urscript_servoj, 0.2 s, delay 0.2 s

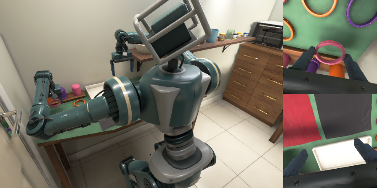R joints 108 7 -86 85 -73 97 -100, 414 43 965, 0 0 -100, 0 100 0, 110. L joints 42 60 -27 87 63 -90 12, 522 454 806, 29 0 -96, -2 100 0, 70. Torso joints 259. Base. Camera -388 380 1374, 72 -42 -55, -49 -87 2
servoj([1.8798, 0.1200, -1.5005, 1.4896, -1.2710, 1.6987, -1.7416]) # right
rq_move(0) # right
servoj([0.7411, 1.0427, -0.4726, 1.5228, 1.0956, -1.5748, 0.2099]) # left
rq_move(92) # left
set_torso([0.259])
set_base([0.000, 0.000, 0.0000])

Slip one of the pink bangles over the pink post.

servoj([0.9374, 0.9200, -0.5278, 1.4853, 1.0380, -1.7231, 0.2620]) # left
rq_move(101) # left
set_base([0.000, 0.000, -0.0001])
